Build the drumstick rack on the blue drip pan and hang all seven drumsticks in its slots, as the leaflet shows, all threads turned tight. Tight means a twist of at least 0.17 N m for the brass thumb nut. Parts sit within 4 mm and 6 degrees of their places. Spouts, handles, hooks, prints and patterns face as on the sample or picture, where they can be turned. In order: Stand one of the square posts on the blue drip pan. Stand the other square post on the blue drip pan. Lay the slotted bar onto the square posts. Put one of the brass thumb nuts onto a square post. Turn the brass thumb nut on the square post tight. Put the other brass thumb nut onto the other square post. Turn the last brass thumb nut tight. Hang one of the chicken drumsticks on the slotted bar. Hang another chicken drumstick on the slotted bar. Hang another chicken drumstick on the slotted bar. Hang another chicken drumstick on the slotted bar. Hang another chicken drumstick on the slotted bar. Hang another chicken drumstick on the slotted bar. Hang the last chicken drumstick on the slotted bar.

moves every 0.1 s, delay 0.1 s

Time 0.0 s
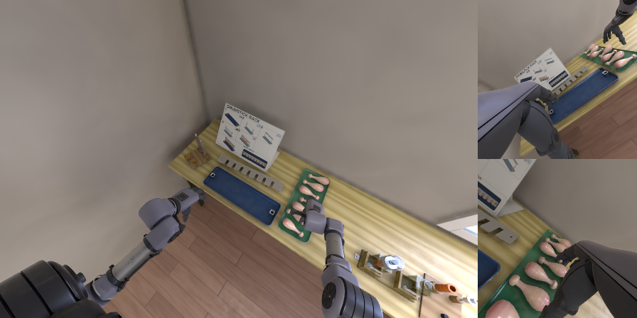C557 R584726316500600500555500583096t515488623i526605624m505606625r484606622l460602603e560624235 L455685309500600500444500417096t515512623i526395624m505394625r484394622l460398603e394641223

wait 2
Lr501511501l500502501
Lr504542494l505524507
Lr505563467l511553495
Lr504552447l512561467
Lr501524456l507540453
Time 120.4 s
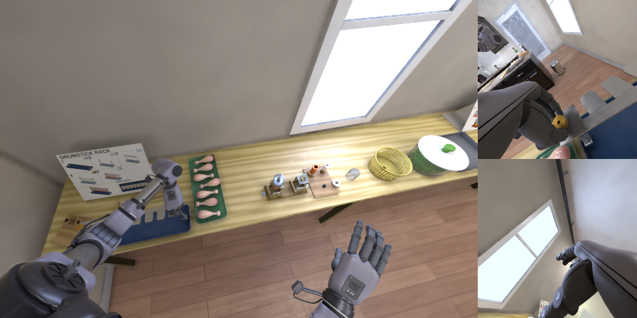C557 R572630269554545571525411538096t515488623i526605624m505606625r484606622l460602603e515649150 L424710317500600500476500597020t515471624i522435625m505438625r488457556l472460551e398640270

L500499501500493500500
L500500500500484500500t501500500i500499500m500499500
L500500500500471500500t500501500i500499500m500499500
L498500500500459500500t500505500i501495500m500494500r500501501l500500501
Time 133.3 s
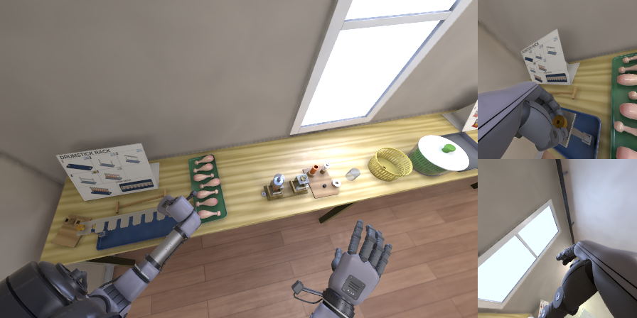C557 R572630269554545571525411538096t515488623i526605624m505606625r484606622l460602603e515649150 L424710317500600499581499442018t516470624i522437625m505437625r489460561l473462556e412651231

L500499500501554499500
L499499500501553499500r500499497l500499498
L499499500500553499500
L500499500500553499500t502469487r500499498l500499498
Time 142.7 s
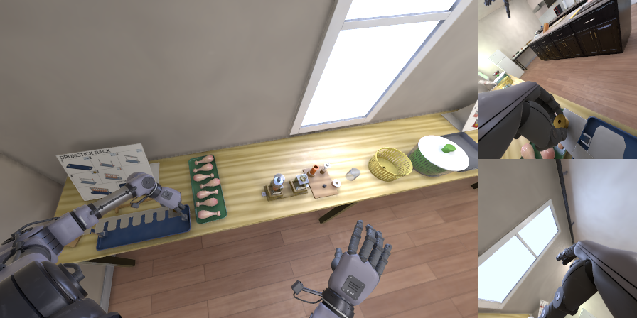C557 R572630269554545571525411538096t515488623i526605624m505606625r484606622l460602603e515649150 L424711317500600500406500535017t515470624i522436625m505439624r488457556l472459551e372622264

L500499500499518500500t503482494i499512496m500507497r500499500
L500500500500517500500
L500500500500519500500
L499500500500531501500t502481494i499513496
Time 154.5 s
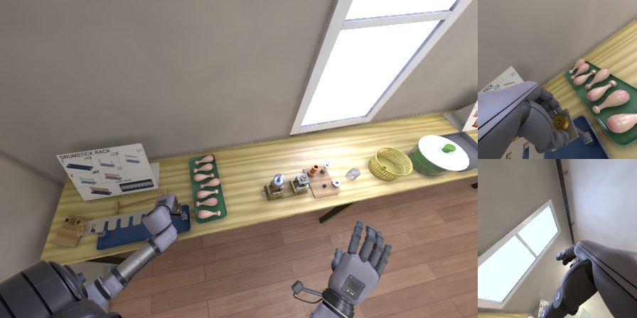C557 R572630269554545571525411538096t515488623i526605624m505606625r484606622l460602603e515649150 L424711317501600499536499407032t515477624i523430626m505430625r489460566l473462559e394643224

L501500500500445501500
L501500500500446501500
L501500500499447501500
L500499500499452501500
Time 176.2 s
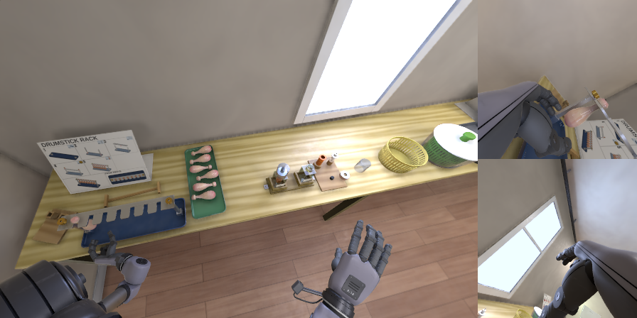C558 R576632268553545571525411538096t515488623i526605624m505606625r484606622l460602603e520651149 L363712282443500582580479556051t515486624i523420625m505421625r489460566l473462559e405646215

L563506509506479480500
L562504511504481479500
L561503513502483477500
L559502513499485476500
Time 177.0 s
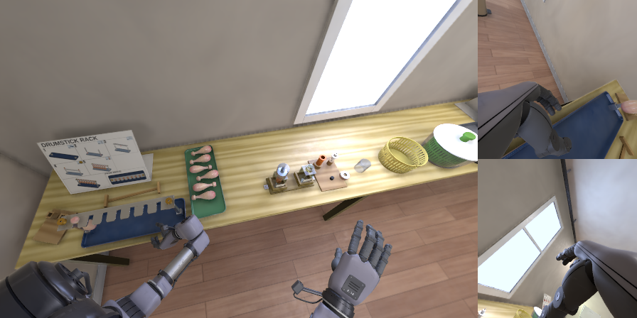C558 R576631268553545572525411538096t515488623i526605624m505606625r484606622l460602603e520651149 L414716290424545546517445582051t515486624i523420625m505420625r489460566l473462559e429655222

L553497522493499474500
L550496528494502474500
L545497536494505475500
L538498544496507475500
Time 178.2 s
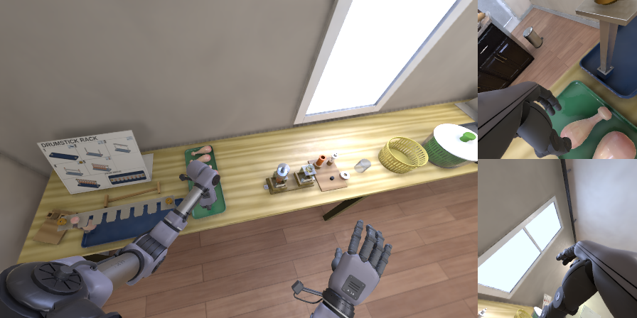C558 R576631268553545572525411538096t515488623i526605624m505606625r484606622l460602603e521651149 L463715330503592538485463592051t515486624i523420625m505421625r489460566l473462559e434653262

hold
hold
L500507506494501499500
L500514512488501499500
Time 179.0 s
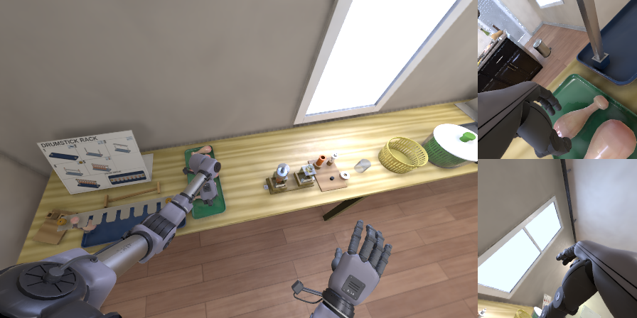C558 R576631268553545572525411538096t515488623i526605624m505606625r484606622l460602603e520651149 L464723336508597522486480597051t515486624i523420625m505421625r489460566l473462559e441646277

L501511501
hold
hold
hold
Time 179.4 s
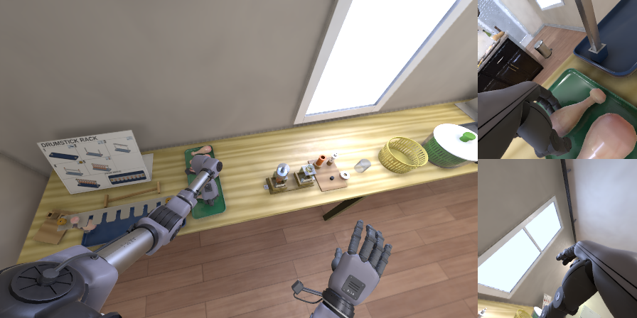C558 R576632268553545572525411538096t515488623i526605624m505606625r484606622l460602603e520651149 L464728337508598521486481597051t515486624i523420625m505421625r489460566l473462559e445644281

hold
hold
hold
L501500500
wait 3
Lt500496500i500504500m500503500
Lt500495500i500505500m500504500
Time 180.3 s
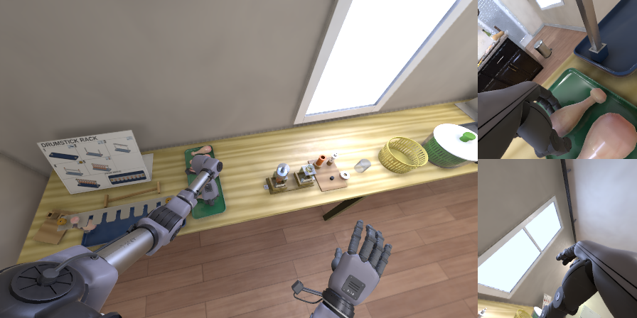C558 R576631268553545572525411538096t515488623i526605624m505606625r484606622l460602603e520651149 L464728337508598521486481597051t515486624i523420625m505421625r489460566l473462559e445644281

Lt500495500i500505500m500504500
Lt500496500i500505500m500504500
Lt500496500i499505500m500504500
Lt500501500i500501500m500504501
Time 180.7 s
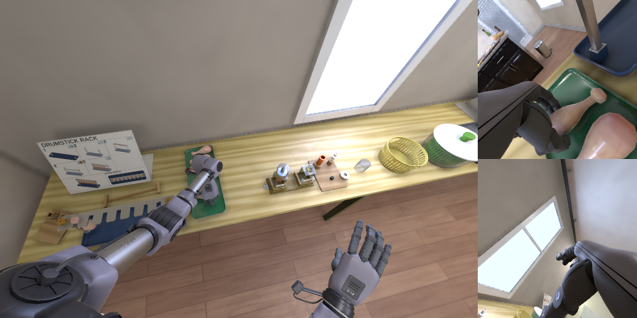C558 R576631268553545572525411538096t515488623i526605624m505606625r484606622l460602603e520651149 L464728337508598521486481597041t515482625i523425626m505426625r489460566l473462559e445644281

Lm500504501
Lt501496500i500503500m500500499
Lt501490499i500505499m500501499r500500499l500500499
Lt501486498i499507499m500502499r500500497l500500497
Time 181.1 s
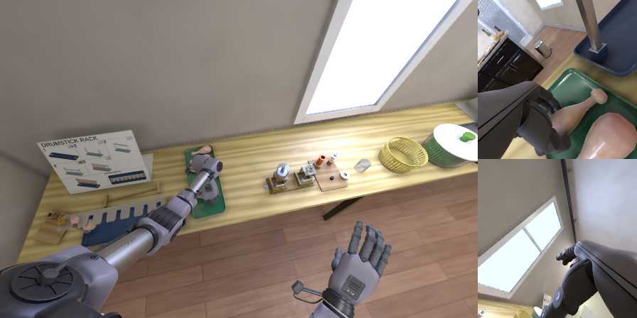C558 R576631268553545572525411538096t515488623i526605624m505606625r484606622l460602603e520651149 L464727337508598521486481597041t515483625i523426626m505428626r489460566l473462559e445644281

Lm500505499
Lt501487498i499508499m500506499r500500497
L500492500r500500497l500500498
L500478499l500500498
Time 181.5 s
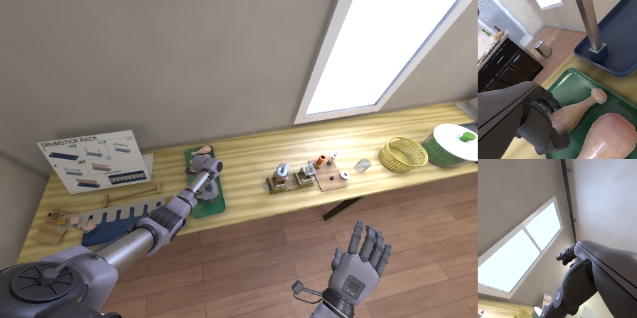C558 R576631268553545572525411538096t515488623i526605624m505606625r484606622l460602603e520651149 L464728337508598521486481597038t515480625i523427626m505428625r489460563l473462557e445644281

L502469491501502503500r500500497l500500498
L505467477504506508500r500499497l500500498
L506476459507507511500
L502489444509506512500r500499498l500499498
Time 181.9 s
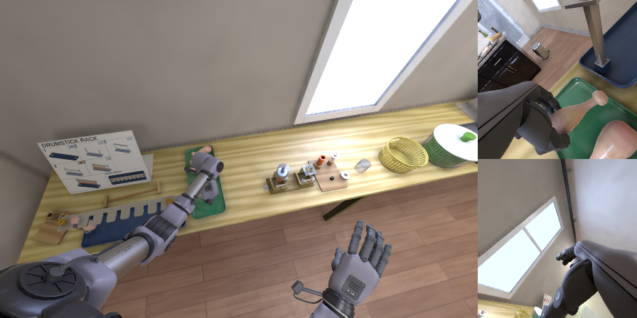C558 R576632269553545572525411538096t515488623i526605624m505606625r484606622l460602603e521651149 L465716333503597524491477597038t515480625i523427626m505428625r489460559l473462554e441649272

L489497441509505514500
L473498447509505517500r500499498l500499498
L459497456507506519500
L451497463505506521500
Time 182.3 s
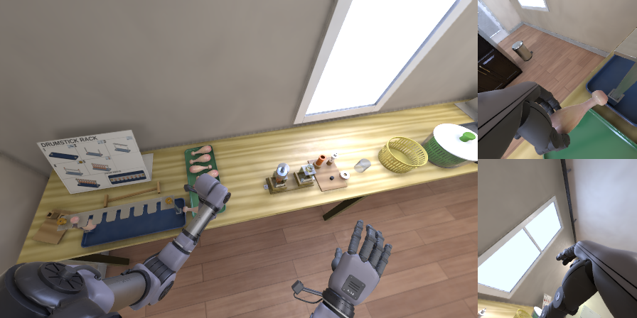C558 R576631268553545572525411538096t515488623i526605624m505606625r484606622l460602603e520651149 L460712310486592537506463593038t515480625i523427626m505428625r488459557l473461552e442656242

L447497468502507523500r500499499l500499499
L446497470499507523500
L446497471499507522500
L445497470500507522500
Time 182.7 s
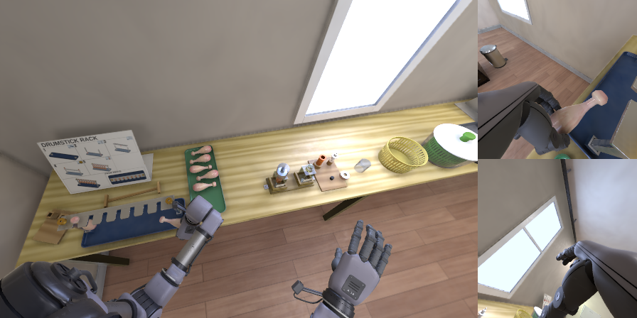C558 R576631268553545572525411538096t515488623i526605624m505606625r484606622l460602603e521651149 L437710295463582543527465590038t515480625i523427626m505428625r488457556l472461551e436655224

L446497469500506521500
L446497470501506520500
L445497469502506520500
L446498470503506520500
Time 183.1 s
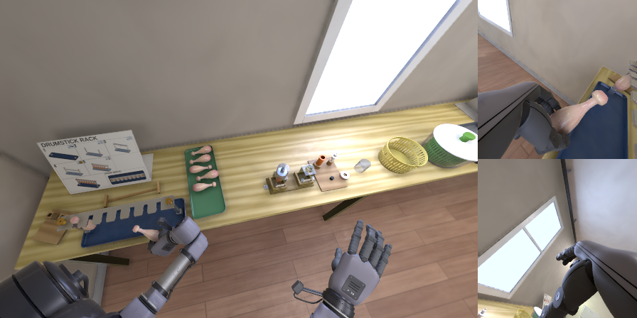C558 R576631268553545572525411538096t515488623i526605624m505606625r484606622l460602603e521651149 L412708281444567548545476586038t514480625i523427626m505428625r488457555l472460551e424651211

L446498471503506520500
L444498471502507520500
L442500479502508519500
L440502491502509519500
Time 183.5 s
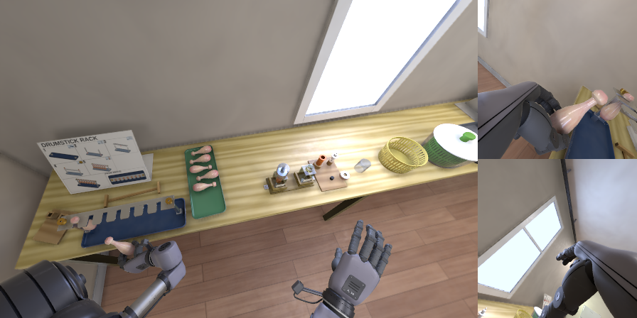C558 R576631268553545572525411538096t515488623i526605624m505606625r484606622l460602603e521651149 L388706269432546557559489580038t514480625i523427626m505428625r488457555l472460551e411643201

L444504507503510518500
L452506522503509515500
L465507527503507511500
L477506523504505510500
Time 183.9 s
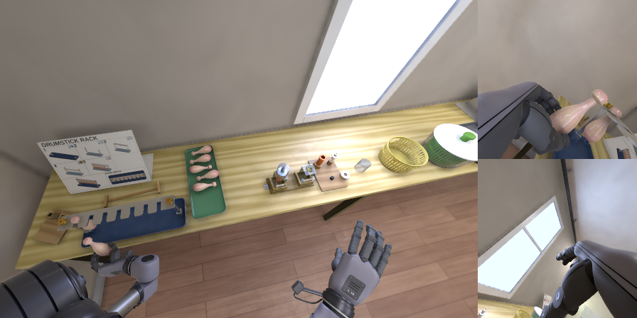C558 R576631268553545572525411538096t515488623i526605624m505606625r484606622l460602603e521651149 L361707273432523569572505569038t514480625i523427626m505428625r488457555l472460551e399641210

L486505515503503507500
L494502508501501503500
hold
hold
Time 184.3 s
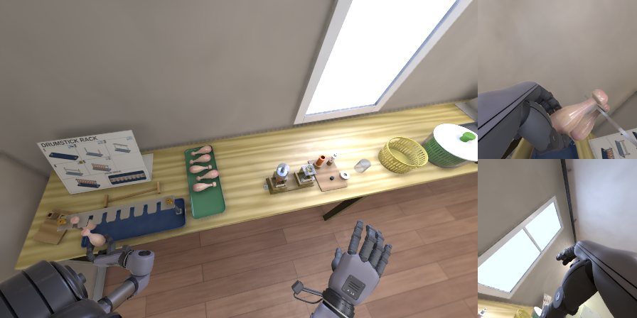C558 R576631268553545572525411538096t515488623i526605624m505606625r484606622l460602603e520651149 L356709278433514573574509566038t514480625i523427626m505428625r488457555l472460551e400644216

hold
hold
L498501510502500499500
L495502520503500498500
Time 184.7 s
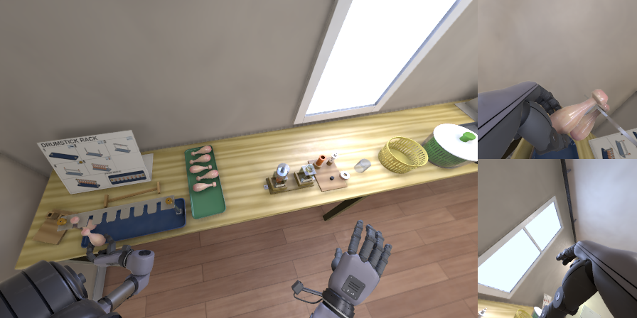C558 R576632268553545571525411538096t515488623i526605624m505606625r484606622l460602603e520651149 L355709279433514573574508567038t514480625i523427626m505428625r488457555l472460551e400644217

L494500526
L495499523
L496500521
L496500520501500500500
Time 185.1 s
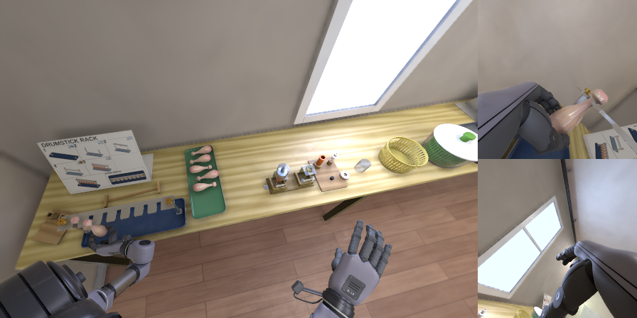C558 R576631268553545572525411538096t515488623i526605624m505606625r484606622l460602603e521651149 L353709289433514573574506567038t514480625i523427626m505428625r488457555l472460551e399645223

L497501516503500501500
L498503509504500501500
L499504505505500501500
L499504504505500501500
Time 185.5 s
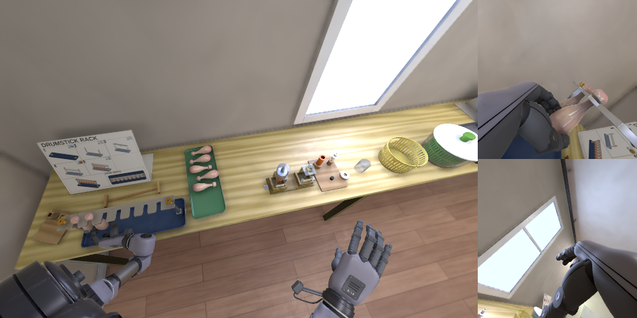C558 R576631268553545572525411538096t515488623i526605624m505606625r484606622l460602603e520651149 L352710295433510574574503567038t514480625i523427626m505428625r488457555l472460551e401647229

L500503502503500500500
hold
hold
Lt502491499i500506499m500504499
Lt501497500i500502500m500501500
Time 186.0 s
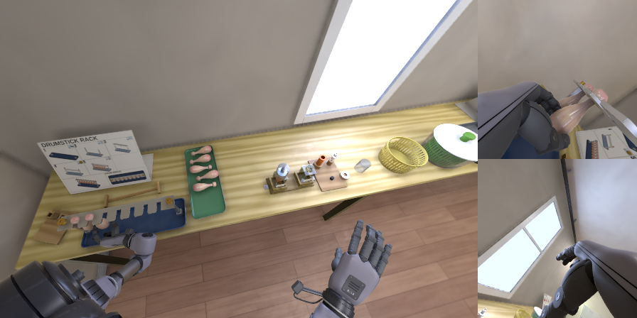C558 R576632268553545572525411538096t515488623i526605624m505606625r484606622l460602603e520651149 L352710296433506574574501567038t515480625i523427626m505428625r488457555l472460551e403648231

Lt500501500i500499500m500499500
hold
Li500499500m500499500
Lt499500500i500499500m500499500
Lt500503500i500497500m500497500
Lt500506500i501493500m500494500r500501503l500501502
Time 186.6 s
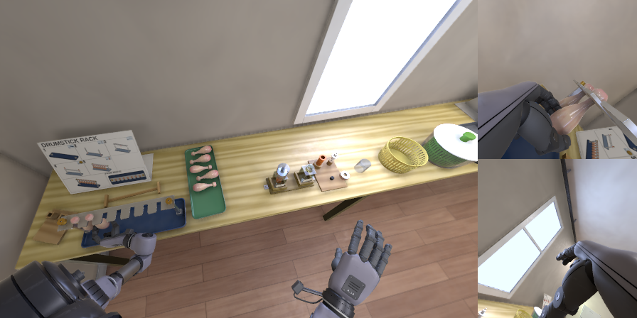C558 R576631268553545572525411538096t515488623i526605624m505606625r484606622l460602603e520651149 L352711296433507574574501567042t515482625i523425626m505427626r488457555l472460551e403648231

Lt500505500i501495500m500494500r500501505l500501504
Lt500502500r500501506l500501504
Li500500499r500501506l500501505
Lr500501505l500501505
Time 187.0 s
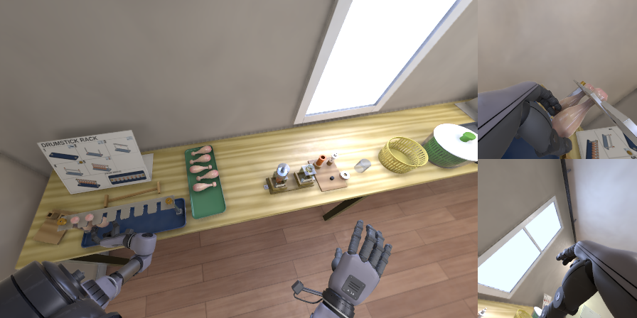C558 R576631268553545572525411538096t515488623i526605624m505606625r484606622l460602603e520651149 L352711296433507574574501567052t515487625i524419626m505420626r488458560l473461554e403648231

L501500499r500501504
L508499491
L518498482502500500500l500500501
L530498478508498497500
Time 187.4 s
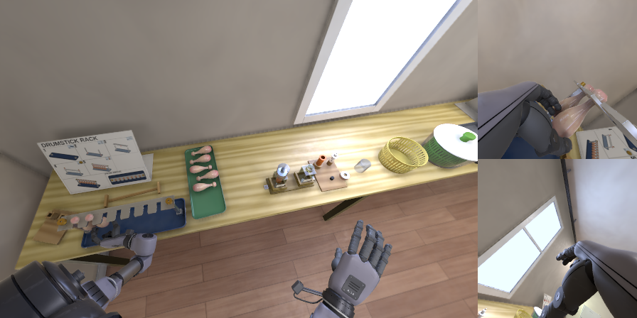C558 R576631269553545572525411538096t515488623i526605624m505606625r484606622l460602603e521651149 L354710294433506574574501567052t515487625i524420625m505420626r489460565l473462559e403648230

L540496481517496493500
L544496490524495489500
L542496497527493487500
L540496501528492486500
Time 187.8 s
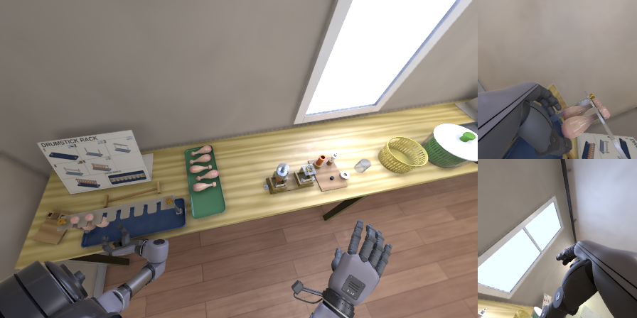C558 R576631268553545571525411538096t515488623i526605624m505606625r484606622l460602603e520651149 L369709286430497571570478568052t515487625i524420625m505420626r489460566l473462559e408649221

L541498503529491485500
L540499504528490485500
L540499505527489484500
L539500506526489484500
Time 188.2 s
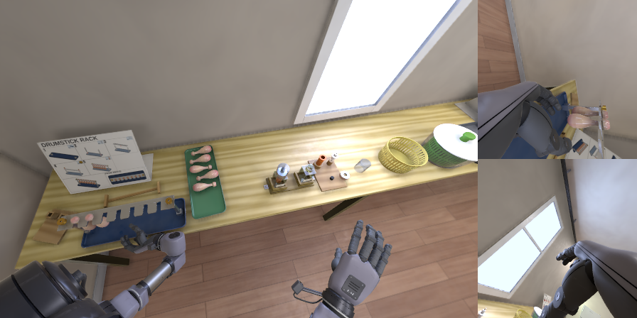C558 R576631268553545571525411538096t515488623i526605624m505606625r484606622l460602603e520651149 L387707287418486556551436558052t515487625i524420625m505420626r489460566l473462559e417652220

L539501506525488484500
L538501507524487484500
L539500508525486483500
L538501508524486483500
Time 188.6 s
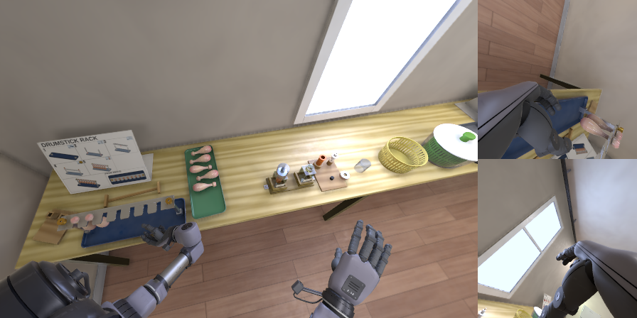C558 R576631268553545571525411538096t515488623i526605624m505606625r484606622l460602603e520651149 L404707289407490535522409534052t515487625i524420625m505420626r489460566l473462559e427654221

L538502509524485483500
L536502511524485483500
L534502512523485484500
L533502515523483484500
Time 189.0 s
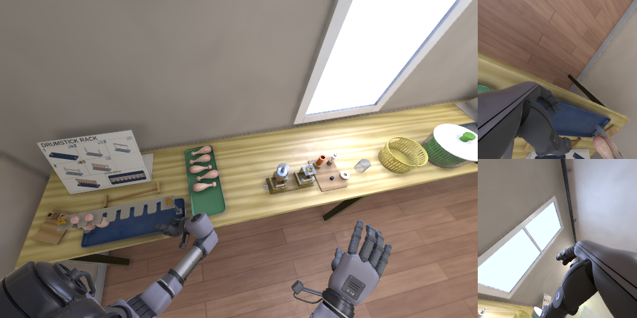C558 R576631268553545572525411538096t515488623i526605624m505606625r484606622l460602603e520651149 L420709292401507512493400499052t515487625i524420625m505420626r489460566l473462559e435655222

R500500500 L529502517523483484500
L525502521524483484500
L521503523523483484500
L517503527523482484500
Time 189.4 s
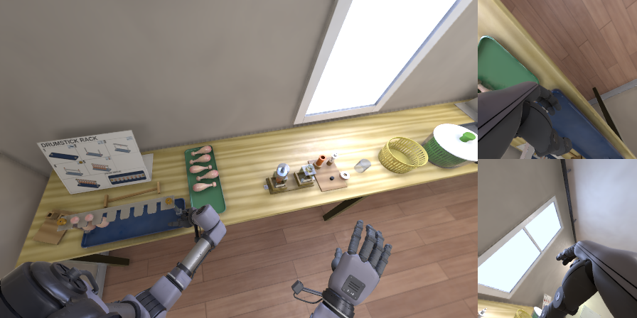C558 R576632268553545572525411538096t515488623i526605624m505606625r484606622l460602603e520651149 L433711298405530493475412461052t515487625i524420625m505420626r489460566l473462559e441656225

L513503530523482485500
L510502532522481485500
L510502533521481483500
L508501534521481483500
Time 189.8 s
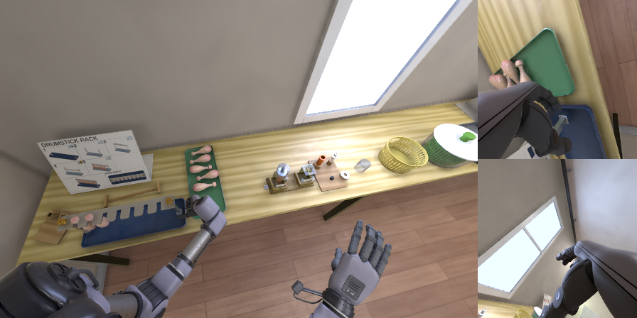C558 R576632268553545572525411538096t515488623i526605624m505606625r484606622l460602603e520651149 L440713311418555483473438427052t515487625i524420625m505420626r489460566l473462559e440656232

L507501534520480483500
L506500534519479481500
L506499535519480480500
L505499534518480481500
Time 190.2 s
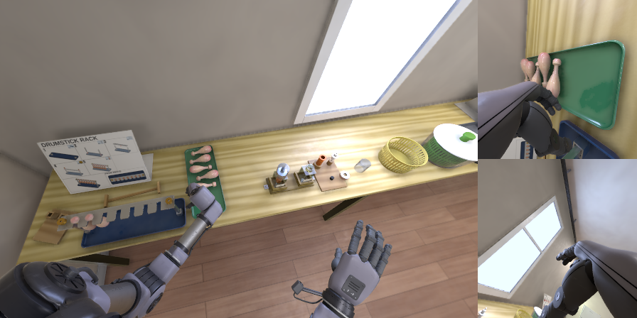C558 R576631268553545572525411538096t515488623i526605624m505606625r484606622l460602603e520651149 L445714326442580482487469406052t515487625i524420625m505420626r489460566l473462559e436656240

L504499533516480480500
L503499530514482481500
L502498525511485483500
L502499518508489487500
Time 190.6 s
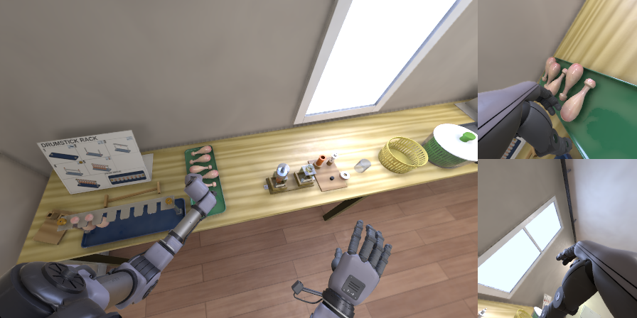C558 R576632268553545572525411538096t515488623i526605624m505606625r484606622l460602603e520651149 L447714341473596491511493401052t515487625i524420625m505420626r489460566l473462559e431655247

L501499512505492491500
L501499507503495495500
L501500505502497497500
L500500502501498498500
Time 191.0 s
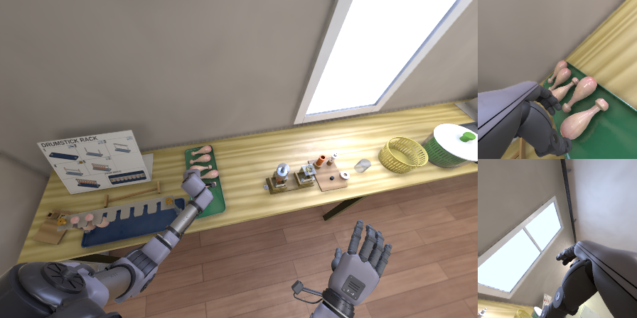C558 R576632268553545572525411538096t515488623i526605624m505606625r484606622l460602603e520651149 L449714347488599497523499403052t515487625i524420625m505420626r489460566l473462559e429655250

hold
hold
hold
L499510500
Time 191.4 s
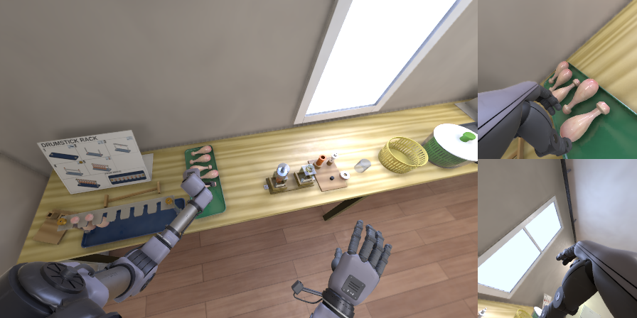C558 R576632268553545572525411538096t515488623i526605624m505606625r484606622l460602603e520651149 L449714348490599497525500403052t515487625i524420625m505420626r489460566l473462559e429655251

L497520500
L497522500
L498522500
L498520500
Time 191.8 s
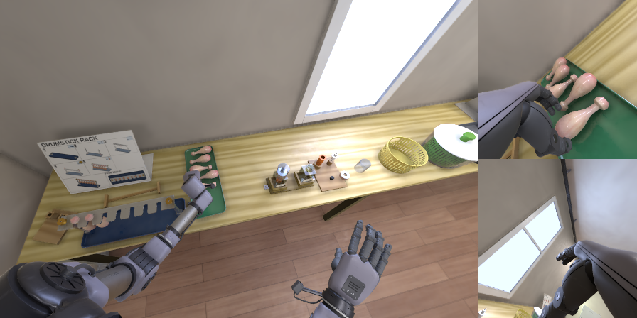C558 R576632268553545572525411538096t515488623i526605624m505606625r484606622l460602603e520651149 L448721348490599497525500403052t515487625i524420625m505420626r489460566l473462559e430655251

L498517499
L499510499
L500503500
hold
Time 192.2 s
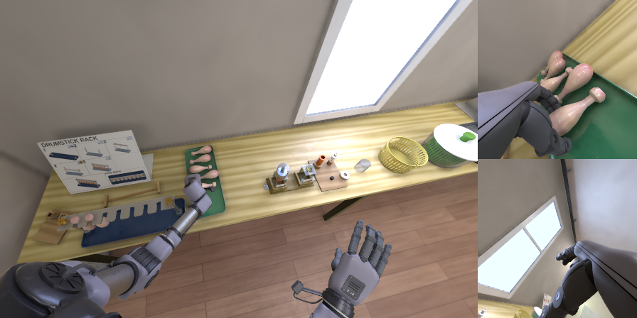C558 R576632268553545572525411538096t515488623i526605624m505606625r484606622l460602603e520651149 L447728348490599497525500403052t515487625i524420625m505420626r489460566l473462559e431655252

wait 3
Lt500497499i500503500m500504499
Lt500495499i500505500m500506499
Lt500495500m500505500
Lt500496500i500504500m500504500
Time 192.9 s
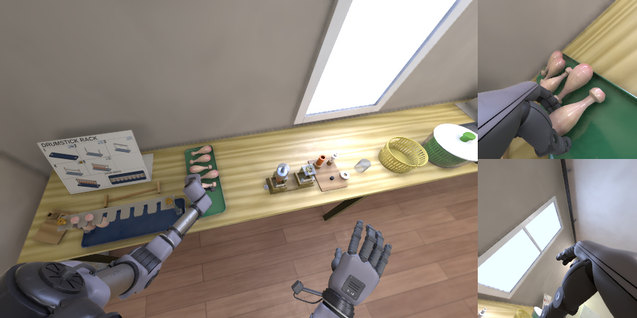C558 R576632268553545572525411538096t515488623i526605624m505606625r484606622l460602603e520651149 L447728348490599497525500403047t515484624i523422625m505423625r489460566l473462559e431655252

Lt500496500i500504500m500504500
Lt500499500i500499500m500505500
Lt500499500i500500501m500501500
Lt501494499i500502500m500501499r500500499l500500499
Lt501489498i500505499m500503498r500500497l500500497
Lm500504499
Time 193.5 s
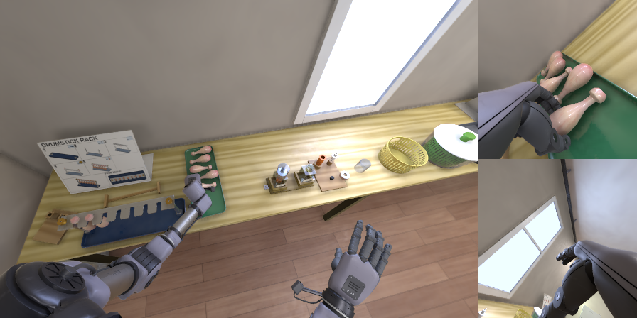C558 R576632268553545572525411538096t515488623i526605624m505606625r484606622l460602603e520651149 L447728348490599497525500403041t515482624i523425626m505427625r489460566l473462559e431655252

Lt500492499r500500497
Lt500492499i500505499m500505499r500500497l500500498
L500492500t500491499l500500498
L500480500t501490499i500506500m500506499r500500497l500500498
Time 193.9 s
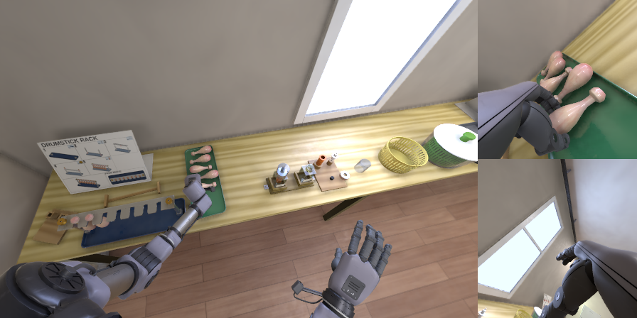C558 R576632268553545572525411538096t515488623i526605624m505606625r484606622l460602603e520651149 L447727348490599497525500403038t515480624i523426625m505427625r489460561l473462556e431655252

L501470494498504504500m500505499r500499497l500499498
L503464484494511510500t501491498i500505499m500504499l500499498
L504471472490517515500t501490498m500505499r500499498l500499498
L504483464487521518500t501489498i500506499r500499498l500499498
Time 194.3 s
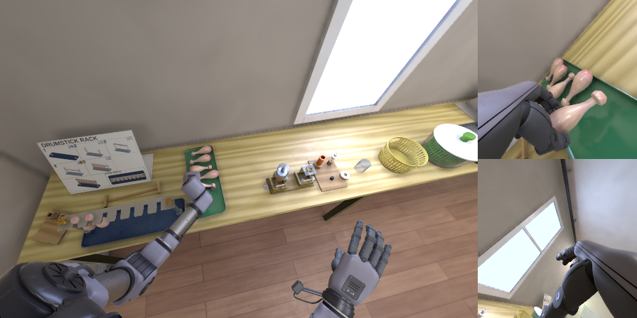C558 R576632268553545572525411538096t515488623i526605624m505606625r484606622l460602603e520651149 L448713341476597492511495401038t515480624i523426625m505428625r488459558l473461553e429655246

L504492460484523519500
L503495458482523518500r500499499l500499499
L501497458481523517500l500499499
L499501459481523517500
